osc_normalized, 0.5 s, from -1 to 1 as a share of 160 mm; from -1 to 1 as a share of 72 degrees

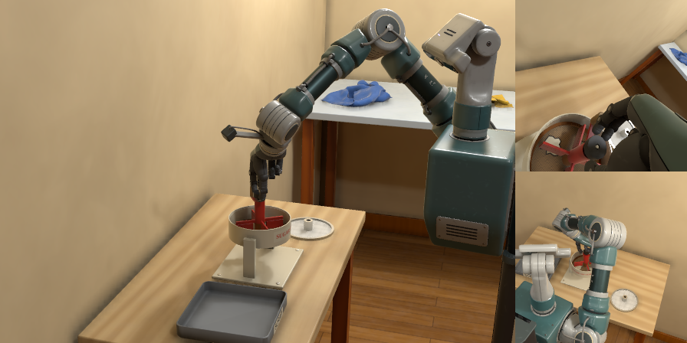R 493 75 191, 1 1 -100, 56 -83 0, 32, tips 15 23 124, 24 71 126, 7 70 125, -10 40 66, -21 39 60. Base. Camera -152 1510 826, 39 -85 -35, -91 -41 0

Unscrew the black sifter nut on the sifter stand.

[-0.001, -0.004, -0.002, 0.002, 0.011, -0.548, 0.52, 0.001, 0.026, 0.006, 0.000, -0.038, 0.000, 0.000, -0.035, 0.002, 0.000, 0.000, 0.000, 0.000, 0.000, 0.000, 0.000, 0.000, 0.000]
